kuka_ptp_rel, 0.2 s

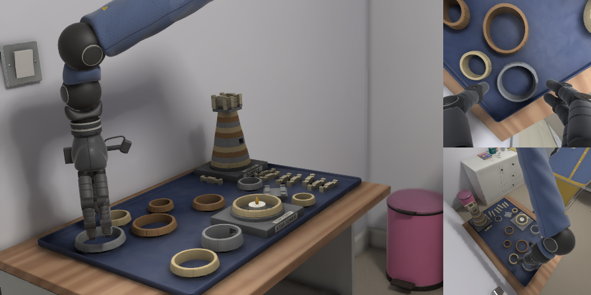R joints 97 -8 -122 62 -63 20 24, 867 198 69, 0 0 -100, -75 66 0, 112, tips 0 -68 177, 15 66 178, -15 66 178. Torso joints 704. Base. Camera -23 945 515, 58 -77 -27, -81 -58 -7

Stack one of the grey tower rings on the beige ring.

PTP_REL {A1 -0.61, A2 -0.27, A3 -0.23, A4 -0.65, A5 0.23, A6 -0.17, A7 -0.21}
GRIP(111.0)
